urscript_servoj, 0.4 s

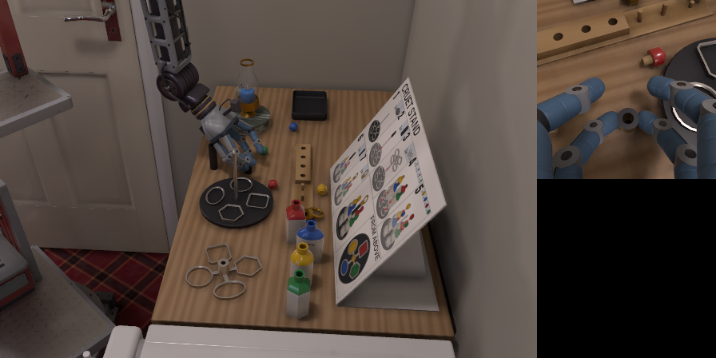R joints -76 69 106 58 -43 84, 431 536 45, 66 27 -70, 38 -93 0, 36, tips 18 -26 147, 18 26 147, -18 16 150, -18 -14 150. Torso joints 595. Base. Camera 1194 -200 827, -54 56 -62, 72 69 0
servoj([-1.3258, 1.2007, 1.8518, 1.0152, -0.7476, 1.4636])
rq_move(183)
set_thumb([0.018, -0.026, 0.147])
set_index([0.018, 0.026, 0.147])
set_middle([-0.018, 0.016, 0.150])
set_ring([-0.018, -0.014, 0.150])
set_torso([0.595])
set_base([0.000, 0.000, 0.0000])

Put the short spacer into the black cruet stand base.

servoj([-1.3107, 1.1383, 1.9213, 0.9803, -0.7486, 1.4733])
set_index([0.018, 0.027, 0.147])
set_middle([-0.018, -0.001, 0.144])
set_ring([-0.018, 0.003, 0.144])
